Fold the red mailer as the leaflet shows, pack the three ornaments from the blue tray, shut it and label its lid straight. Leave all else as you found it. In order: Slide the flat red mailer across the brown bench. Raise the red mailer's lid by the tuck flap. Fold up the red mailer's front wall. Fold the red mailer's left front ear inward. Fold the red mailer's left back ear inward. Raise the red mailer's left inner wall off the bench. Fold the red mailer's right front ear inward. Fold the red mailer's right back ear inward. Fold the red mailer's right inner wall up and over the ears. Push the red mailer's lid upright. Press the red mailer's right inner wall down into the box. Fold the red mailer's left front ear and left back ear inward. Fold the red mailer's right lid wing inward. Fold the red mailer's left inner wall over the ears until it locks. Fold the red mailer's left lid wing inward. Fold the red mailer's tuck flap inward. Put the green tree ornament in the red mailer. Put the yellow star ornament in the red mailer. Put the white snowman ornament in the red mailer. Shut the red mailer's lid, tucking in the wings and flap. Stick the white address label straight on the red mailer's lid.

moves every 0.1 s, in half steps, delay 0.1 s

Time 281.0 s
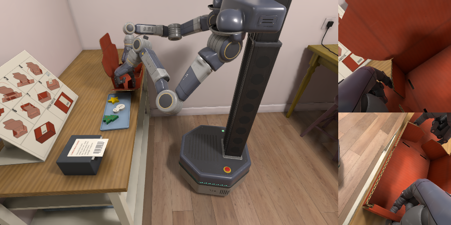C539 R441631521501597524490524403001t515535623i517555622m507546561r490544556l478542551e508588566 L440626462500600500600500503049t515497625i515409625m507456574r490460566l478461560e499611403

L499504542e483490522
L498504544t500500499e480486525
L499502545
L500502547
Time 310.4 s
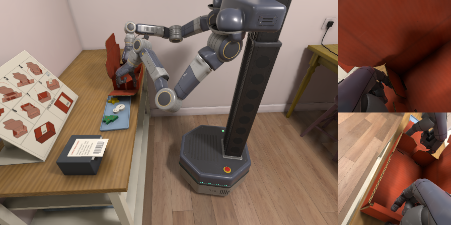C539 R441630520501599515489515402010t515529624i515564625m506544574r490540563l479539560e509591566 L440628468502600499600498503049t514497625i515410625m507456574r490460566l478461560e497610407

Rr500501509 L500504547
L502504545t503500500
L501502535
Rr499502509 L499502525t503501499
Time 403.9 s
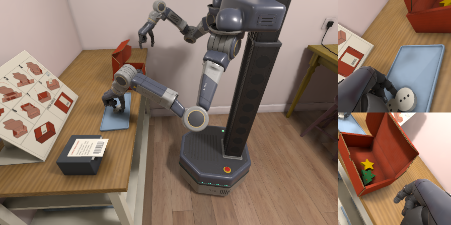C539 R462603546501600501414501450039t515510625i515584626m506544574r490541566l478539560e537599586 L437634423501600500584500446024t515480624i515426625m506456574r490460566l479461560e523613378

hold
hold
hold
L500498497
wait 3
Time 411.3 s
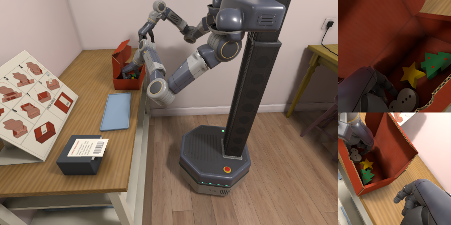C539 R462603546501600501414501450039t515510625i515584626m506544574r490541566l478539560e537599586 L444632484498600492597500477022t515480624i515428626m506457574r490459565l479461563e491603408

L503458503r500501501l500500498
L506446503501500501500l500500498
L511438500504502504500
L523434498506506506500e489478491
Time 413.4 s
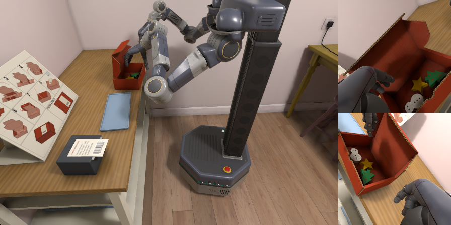C539 R462603546501600501414501450039t515510625i515584626m506544574r490541566l478539560e537599586 L455606483488599504593512467096t515512623i521396625m504397626r488401623l471401605e489598403

Ri500501500 Ll501497498
Rt500495500i501506500m499501511r500500503l501500501
Rt500487500i503511500m498511532r499501525l501498514 Ll500498499
Rt500482499i505517499m498541546r496527550l499510538
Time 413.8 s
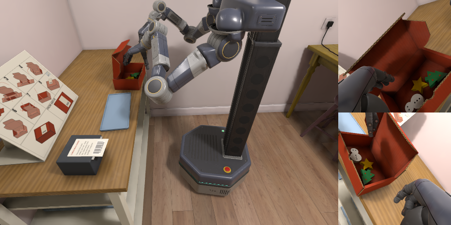C539 R462603546501600501414501450044t515507625i516588626m506544582r490540569l479538561e537599586 L455606483488599504593512467096t516513623i521396625m504394625r488394621l472398604e489598403

Rt500484498i504512499m499554537r496552550l494542546
Ri503507499m500543516r498562526l492562527
Ri501504499m500522501l495550504
Rm500512499r501519498
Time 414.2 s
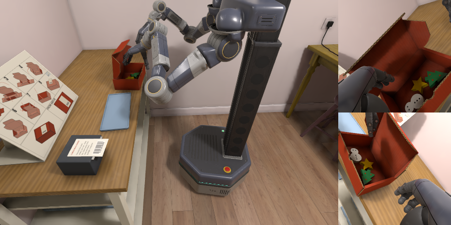C539 R462603546501600501414501450096t515489623i521603625m504597626r487596624l472588609e537599586 L455606483488599504593512467096t516513623i521396625m504394625r488394621l472396602e489598403

Rt500499500l500510495
Ri500501500
hold
hold
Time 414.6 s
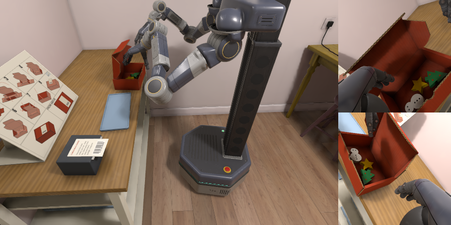C539 R462603546501600501414501450096t515487623i521606624m504606625r487607622l472604602e537599586 L455606483488599504593512467096t516513623i521396625m504394625r488394621l472396602e489598403

R500492497494492508500t500503501i500497501m500496500r500497500l500498501 L509486495504510504500t499497501i500503501m500503500r500504500l500502501
R499484496488484514500t500511501i500489501m500487500r500488500l500492504 L517474489507520510500t499488502i500512501m500512500r500512500l500509504
R496480493487478515500t500511501i500489501m500487500l500492504 L522470485510526513500m500512500r500512500l500508504
R492480491486476517500t500512500i500489500m500489500r500490499e506512494 L522468482511528512500t500488500i500509499m500511500r500510500
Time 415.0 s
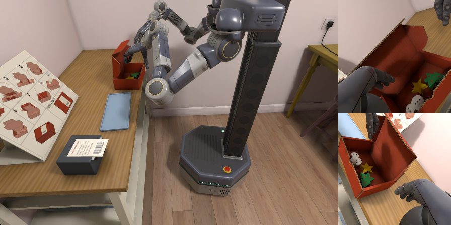C539 R461600545494600495418493443087t515495624i521597626m504597625r487599622l472599605e539601585 L457603482484598509589518458087t515505625i521405626m504402625r488402622l472402605e493600398

R487482493484476518500t500508501i500497500m500498500r500494499l500495503e503510494 L515468478511530512500t500494501i500499500m500501500r500503500l500503502
R483480494483476519500t500503500i500498500m500498500r500498500 L510466473511530514500t500501500i500501500m500503500r500503500l501504502
R482480495483476519500t500507500i500497500m500497500r500498500 L506460469511530514500t500498500i500502500m500501500
R480478497484474518500t500515499i500492500m500495500 L499454467512530513500t501485500i500509500m500505500e536504454
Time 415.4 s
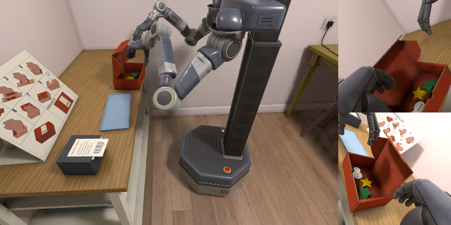C539 R457596543483596480433474431072t515504625i521592626m504591625r487592621l472592608e539603583 L460595477477595522574531441076t515499625i521408626m504408625r488409621l472407608e501603388

R476478498484474518500t500502500i500498500m500499500 L492448466512530513500t500501499i500501499m500501500
R473476498484476518500t500494500i500502500m500501500 L485442464511530514500t500500499i500501500m500502500
R472478494484476518500m500502500 L478440466511530514500t500506499i500496500m500499500
R465480487484476518500t500495500 L471442470511530514500
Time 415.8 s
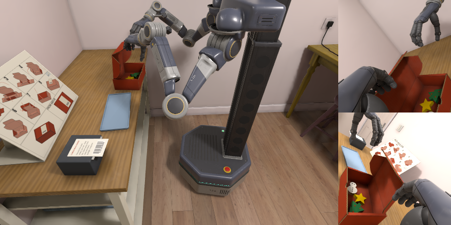C539 R451591542475590464452457424067t515507625i521589626m504589625r487590621l472591609e533603581 L457583470474590535555544429069t515495625i521412625m504411625r488410622l473408608e506602381

R454482478484476518500 L461454477512530513500
R447484468484476518500 L452470482512530513500
R444488462487480515500 L442494489511530514500
R450492462488484514500 L436516497511528514500
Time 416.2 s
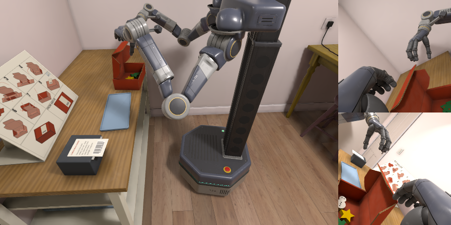C539 R440587536472581448473442423071t515504625i521590626m504590625r487590621l472591609e522599575 L447574466475583549533555423072t515496624i521410626m504410625r488410622l473408608e504602382

R467496474493488510500 L436536503510526513500
R486496488 L439548506508524511500
L452542507507518510500
R503498500499500501500 L467532506504512507500e488498517
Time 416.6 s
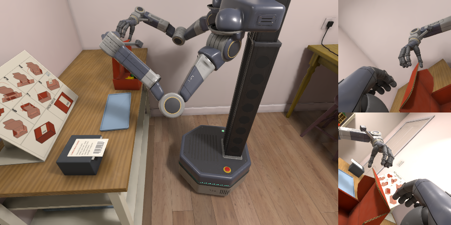C539 R434586531472577443482437424071t515504625i521590626m504590625r487590621l472591609e517596572 L433582467479577560513563423072t515496624i521410626m504410625r488410622l473408608e500604390

L484516501501506504500
hold
hold
hold
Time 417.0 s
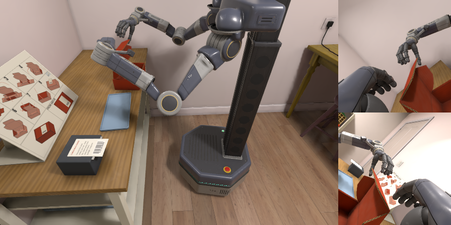C539 R434586531472577442483437425071t515504625i521590626m504590625r487590621l472591609e517596572 L430585467479576562508564424072t515496624i521410626m504410625r488410622l473408608e499604391

L503500500
R503502489 L505504509
R506508472 L509510524500500503500
R508512459500500503500e504516493 L513514537
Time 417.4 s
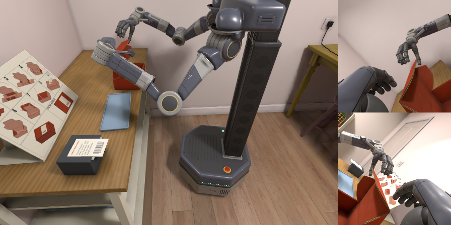C539 R434587529472577442482437425071t515504625i521590626m504590625r487590621l472591609e518598571 L430586469479576562508564424072t515496624i521410626m504410625r488410622l473408608e500605392

R507510455 L512514538
R504508458 L511510537
R501506463 L506506533
R501508472 L505508526500500503500
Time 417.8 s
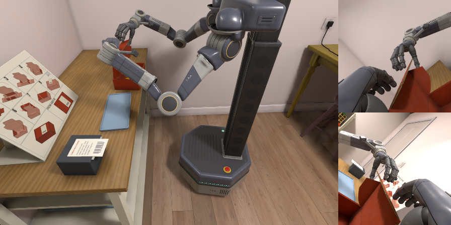C539 R435589520471576442483437425071t515503625i521590626m504590625r487590621l472591609e519601569 L432589477478576561507564423072t515497624i521410626m504410625r488410622l473408608e500607395

R502512479500500503500 L507514519
R509516486 L513518510501500504500
R517518492500500506500 L520518503501500507500t500499500
R518516496500500508500 L518516499501500507500
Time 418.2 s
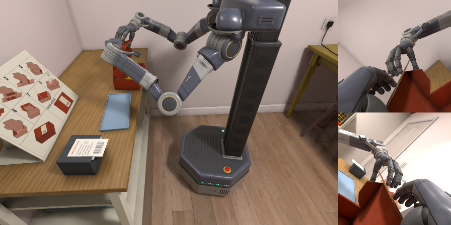C539 R436592516469576442484436424072t515503625i521590625m504590625r487590621l472591609e521605568 L434592480476575562505564424073t515497624i521409626m504410625r488410622l473408608e502610396

R517512498500500508500 L516512499501500507500t500498501i501501500
R513508499500500506500 L511506500
Li500502500
R501502499i500499500 Lt501499500i500501500r500502500l500502501
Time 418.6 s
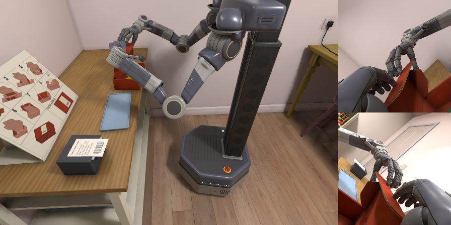C539 R439594516465574442488435425072t514503625i521591625m504590625r487590621l472591609e524608567 L437594480473574562503565424072t514497625i522410625m504410625r488410622l473408608e505613396

Lt501495500i499502500m500502500r500505500l500505501
Rt501501499i500498500 Lt501493500i499503500
R507504499501500501500t502501499 L506504500500500503500i499504500m500502500
R516512499501500507500 L514510500500500508500t501494500i500504500m500502500r500502500l500501500
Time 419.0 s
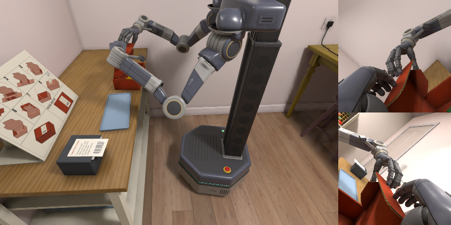C539 R439594516465574443488436424072t514503624i521591625m504590625r487590621l472591609e524609567 L437594480473574562502565424068t514494625i521410625m504412625r488414622l473413609e505613396

R524518499501500513500t502501500 L524516499501500513500t501496500r500503500l500502500
R528520498503500514500i501498500 L528522501501500513500t502499500e534528498
R528524498503500514500t502501501 L528524501501498513500i500502500
R527528499503500514500 L527528499500500514500t502500500i500501500
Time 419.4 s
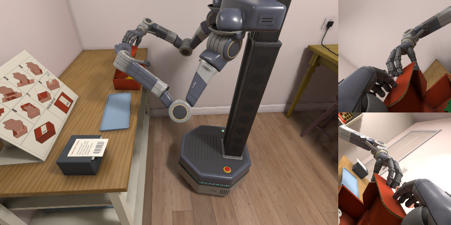C539 R445598515457570443495435424073t515503624i521591625m504591625r487590621l472591609e531615565 L443598480465569563495566425068t514494624i521411625m504411625r488417622l473415609e513619396

R524530499503500514500m500498501 L524530499500500514500
R521532502501500513500i500497501e533524491 L520532498500500514500t501500500m500502500
R518530502501500510500 L516530496500500511500
R513524502503500509500m499495501 L511524497498498507500
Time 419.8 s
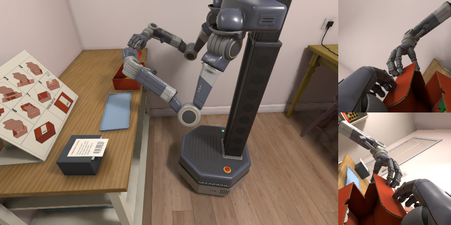C539 R450603516450565443502435424073t516504624i522591626m504593625r487590621l472591609e538621563 L447603479458564564488565425070t513495624i521411625m504409625r488417622l473415609e522625399

R507516502t500501500i499497500 L507516499498498504500
Rt500504500i499499500m500498500r500497500l500498500 Lt502500500
Rt500509500i500498500
Rt500508500
